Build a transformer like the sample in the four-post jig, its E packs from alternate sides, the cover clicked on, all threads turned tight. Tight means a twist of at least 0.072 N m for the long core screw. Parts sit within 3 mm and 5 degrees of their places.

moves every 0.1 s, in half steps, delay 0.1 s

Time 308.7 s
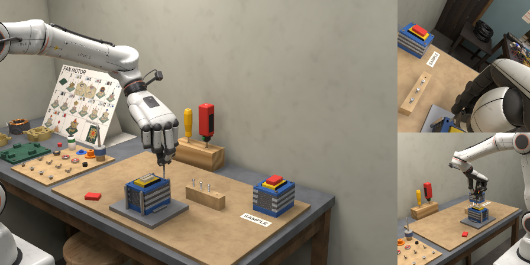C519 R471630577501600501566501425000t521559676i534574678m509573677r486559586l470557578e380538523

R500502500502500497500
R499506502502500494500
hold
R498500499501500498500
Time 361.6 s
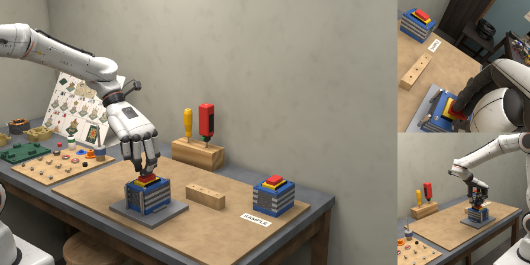C519 R457638578501600502569500428014t521547677i533581677m509584677r486557594l470556585e375537519

R502492497i503512503m501504502
R502484497
R504478505500496500500i500501500m500499500
R510474518498490499500t500498499i498495498m499500499
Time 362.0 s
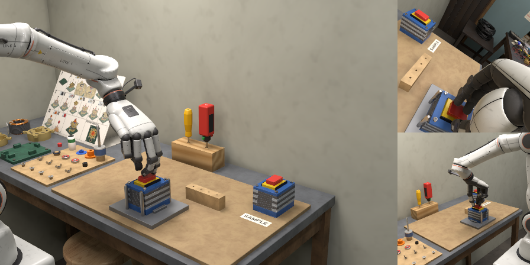C519 R457636578501600502569501428023t521547677i536594680m510588679r486557594l470556585e374537518

R524456547497478498500t500492500i498500498m499506499
R540434574496466495500t500487500i499507499m500512499
R553416594495456492500t500484500i500514500m500516500
R558414605495450490500t500488500i500511500
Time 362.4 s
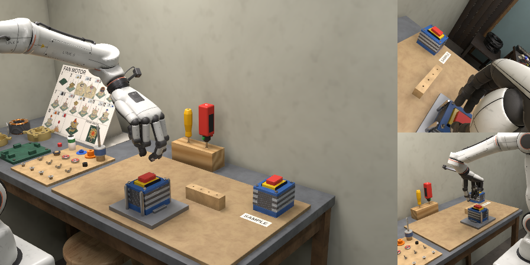C519 R464624590503600499582497443038t521537677i534597678m509597678r486557594l470556585e377537523

R561426609496446488500m500506500
R561442611498446489500
R562468610500446488500
R562488610503446488500
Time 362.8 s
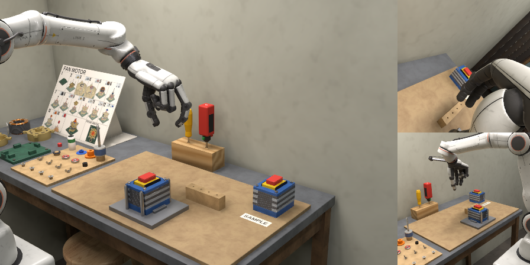C519 R475610611510599497596490474056t521528677i534605678m509605678r486557594l470556585e381539530

R562498607505446489500
R560500606506446487500
R562500607509446487500
R562500603509448487500
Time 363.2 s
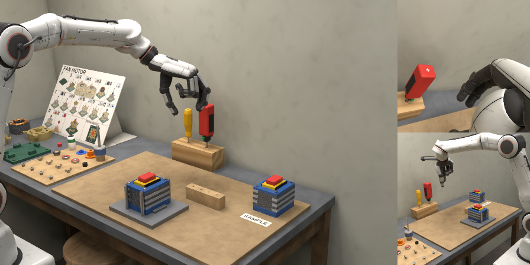C519 R489609635517599502598483514056t521528677i534605678m509605678r486557594l470556585e389544539

R559498593509452489500
R549498579509458489500
R534498553510472492500
R518498524508486495500
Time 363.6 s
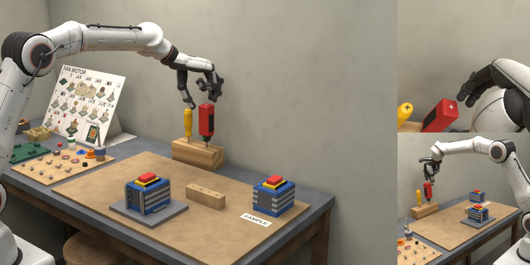C519 R501609657522597511585476547056t521528677i534605678m509605678r486557594l470556585e398551548

R507496507507494497500
hold
hold
hold
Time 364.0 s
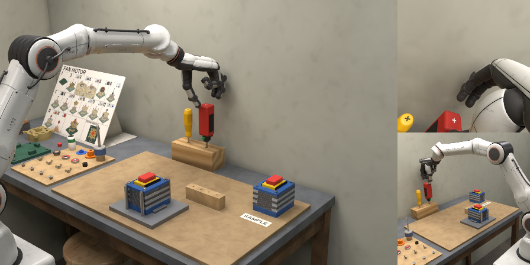C519 R504609660523596515581473552056t521528677i534605678m509605678r486557594l470556585e400552549

hold
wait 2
R498496496
hold
hold
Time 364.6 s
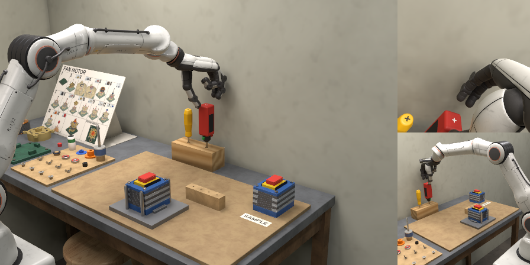C519 R504609660523596516581472551056t521528677i534605678m509605678r486557594l470556585e400552549

hold
R496506499
R494516498
R494538498
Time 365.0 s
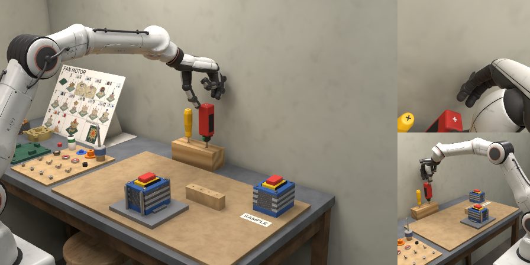C519 R503610660523596516581472551056t521528677i534605678m509605678r486557594l470556585e400552548

R497556498
R498566499
R499564497
R499548497500498500500
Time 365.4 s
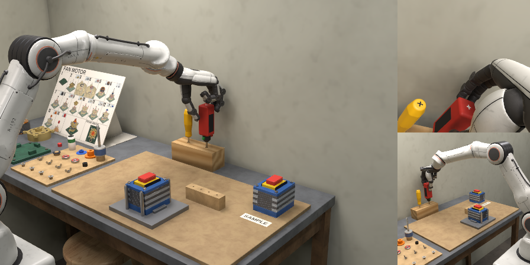C519 R503624660523596516581472551056t521528677i534605678m509605678r486557594l470556585e401553550

R499532497
R498512499
hold
hold
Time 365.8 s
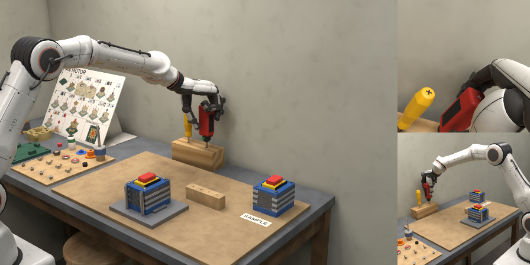C519 R503628660523596516581472552056t521528677i534605678m509605678r486557594l470556585e401553550

R499498497t500505500i500497500m500497500
Rt500507500i500495500m500495500
Ri500495500
Rt500505500i500495500m500495500
Rt500499500i500495500m500501500
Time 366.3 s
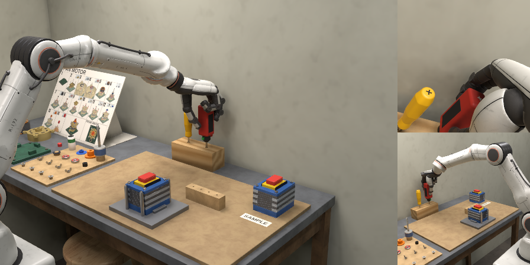C519 R503628660523596516581472552047t521533677i534600678m509602678r486557594l470556585e401553550

Ri500495500m500501500
Ri500495500
Ri500495500
Rt500502500i500499500m500499500
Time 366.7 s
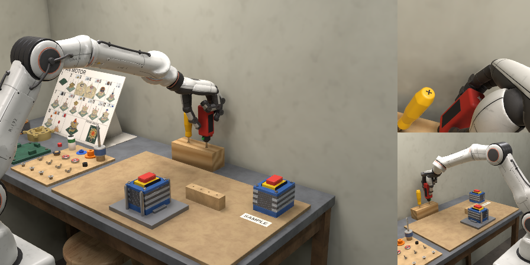C519 R503628660523596516581472552046t521532677i534595678m509603678r486557594l470556585e401553550

Rt502519496i499492497m500491497r500500498l500500498
Rt503537489i497483495m499482494r500500496l500500496
Rt505549482i496476492m499477492r500500496l501500496
Rt505547482r500500496l501501496
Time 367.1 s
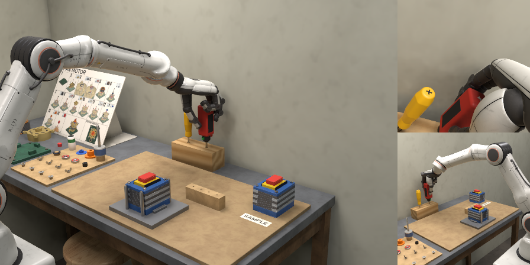C519 R503628660522596516581473552040t521535676i534593678m509600677r486557592l470556582e401553550

Rt505548482i497475492m500478492r500500496l501501496
Rr500501496
Rt504547482r500501496l500501497
Rr500501496l500501497
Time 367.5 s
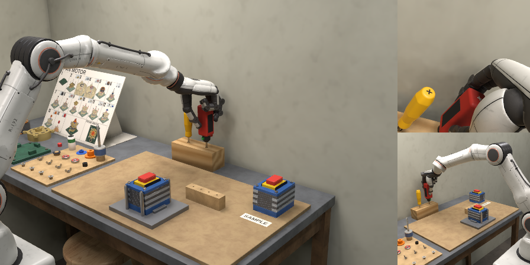C519 R503628660522596516581473552039t522536676i534592678m509599677r486557586l470557577e401553550

hold
Rr499501497l500501497
R501496498
Rr499502498l500501498
hold
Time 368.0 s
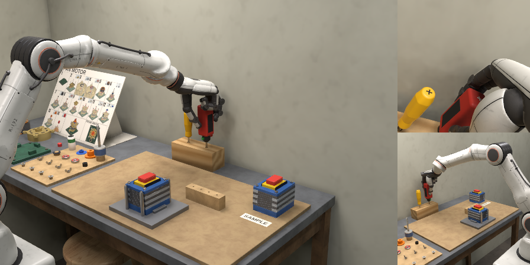C519 R503628660522596516581473552039t522536676i534592678m509599677r486559580l469559573e401554550

R501496498
Rr500502499
hold
R501492498
R501484498
R501466498
R501442498
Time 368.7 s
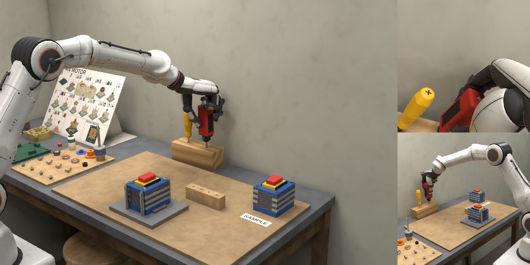C519 R503628660522596515581473552039t522536676i534592678m509599677r486561580l469559572e401554550

R499424497
R499420497
R501432498
R500448500
